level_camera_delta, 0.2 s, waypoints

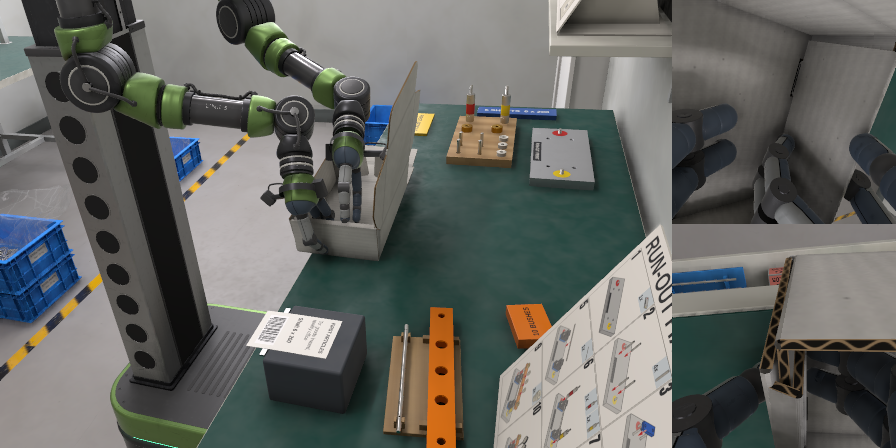R -65 594 923, 25 97 -7, 28 0 96, 4, tips 0 -2 145, 12 19 145, -12 18 145. L -15 552 964, -5 87 -50, -11 -50 -86, 66, tips 0 48 145, 12 -35 147, -12 -36 147. Base. Camera 1417, -3 51 86, 100 7 0

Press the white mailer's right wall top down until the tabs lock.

R500500501500500500496t500523486i500486495m500483493 L500513501506498500483t500477500i500500500m500500500 B500500500
